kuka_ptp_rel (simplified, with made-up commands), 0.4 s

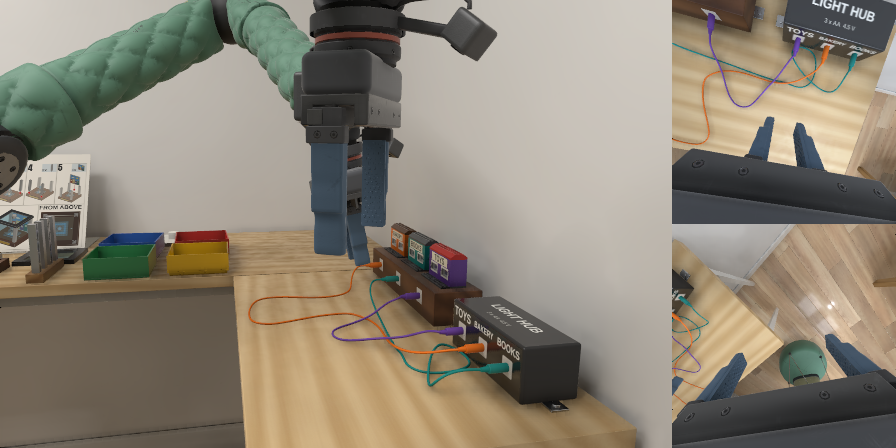R joints 101 24 -86 98 -79 97 -104, 738 48 258, 0 0 -100, 0 -100 0, 110. L joints -34 127 29 125 97 -64 86, 656 359 162, 18 11 -98, 50 -87 -1, 28. Torso joints 554. Base. Camera 847 -340 325, -30 94 -17, 95 31 0

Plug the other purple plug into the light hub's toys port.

END
